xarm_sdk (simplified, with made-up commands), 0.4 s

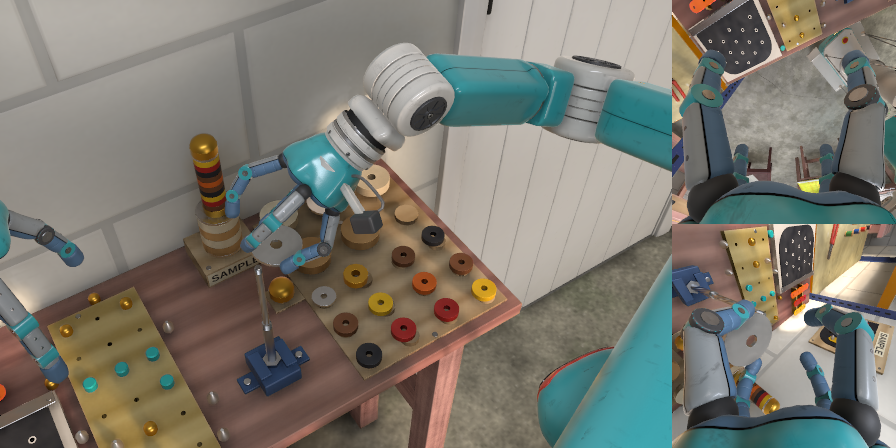R 494 -12 237, 38 69 -62, 83 5 56, 66, tips 0 -45 123, 34 0 123, 0 34 123, -46 0 123. L 507 249 374, 0 0 -100, 0 -100 0, 126, tips 0 73 123, 73 0 123, 0 -73 123, -73 0 123. Camera 109 336 819, 42 -52 -74, -79 -61 -2
right.set_servo_cartesian([494.1, -12.0, 237.2, 138.0, -33.3, 119.7])
right.set_gripper_position(444)
right.move_thumb(0.0, -45.0, 123.4)
right.move_index(34.3, 0.0, 122.5)
right.move_middle(0.0, 34.3, 122.5)
right.move_ring(-45.8, 0.0, 123.4)
left.set_servo_cartesian([507.3, 249.0, 373.5, 180.0, 0.1, 0.0])
left.set_gripper_position(850)
left.move_thumb(0.0, 72.7, 123.1)
left.move_index(72.8, 0.0, 123.1)
left.move_middle(0.0, -72.8, 123.1)
left.move_ring(-72.8, 0.0, 123.1)

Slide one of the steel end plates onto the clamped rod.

right.set_servo_cartesian([492.3, 15.9, 241.6, 137.6, -33.6, 122.5])
right.set_gripper_position(232)
right.move_thumb(0.0, -26.3, 120.1)
right.move_index(19.4, 0.0, 118.3)
right.move_middle(0.0, 19.4, 118.3)
right.move_ring(-19.8, -3.0, 118.4)
left.set_servo_cartesian([507.0, 248.7, 373.8, 180.0, 0.1, 0.0])
